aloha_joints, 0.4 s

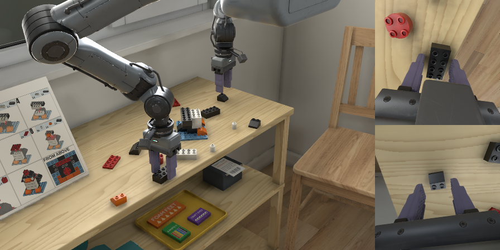R joints 59 47 -96 96 -62 -23 125, 399 -259 57, 0 1 -100, -15 99 1, 46. L joints 58 53 -123 120 -42 -43 62, 191 246 23, 0 1 -100, -99 -14 0, 46. Torso joints 498. Base. Camera -604 937 719, 63 -62 -47, -72 -70 -3
[1.004, 0.918, -2.144, 2.089, -0.729, -0.758, 1.075, 0.49, 1.032, 0.827, -1.670, 1.679, -1.089, -0.404, 2.184, 0.49, 0.498, 0.000, 0.000, 0.000]

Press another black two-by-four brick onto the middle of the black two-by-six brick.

[0.994, 0.912, -2.146, 2.073, -0.713, -0.757, 1.060, 0.00, 1.032, 0.827, -1.670, 1.679, -1.089, -0.403, 2.184, 0.49, 0.498, 0.000, 0.000, 0.000]
